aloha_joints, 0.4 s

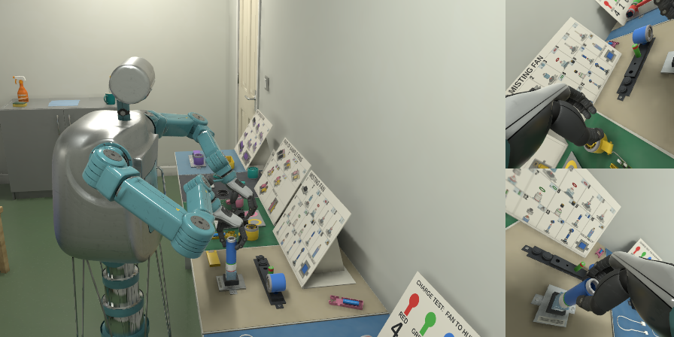R joints 65 26 -88 127 25 -106 99, 389 -69 150, 0 -1 -100, 99 -14 1, 26, tips 16 26 124, 24 67 125, 6 67 125. L joints 74 60 -96 129 31 -61 69, 421 201 134, 0 0 -100, -97 26 0, 30, tips 15 -24 125, 23 -69 125, 7 -69 125. Torso joints 363. Base. Camera 440 -1494 920, 1 94 -34, 100 0 2
[1.298, 1.054, -1.683, 2.245, 0.547, -1.057, 1.210, 0.31, 0.015, -0.024, 0.125, 0.023, -0.069, 0.125, 0.007, -0.069, 0.125, 1.141, 0.455, -1.530, 2.214, 0.440, -1.846, 1.729, 0.27, 0.016, 0.026, 0.124, 0.024, 0.067, 0.125, 0.006, 0.067, 0.125, 0.363, 0.000, 0.000, 0.000]

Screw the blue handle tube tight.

[1.298, 1.054, -1.683, 2.245, 0.547, -1.058, 1.211, 0.32, 0.016, -0.024, 0.125, 0.023, -0.069, 0.125, 0.007, -0.070, 0.125, 1.149, 0.473, -1.534, 2.226, 0.442, -1.814, 1.695, 0.29, 0.016, 0.024, 0.124, 0.025, 0.068, 0.125, 0.006, 0.068, 0.125, 0.363, 0.000, 0.000, 0.000]
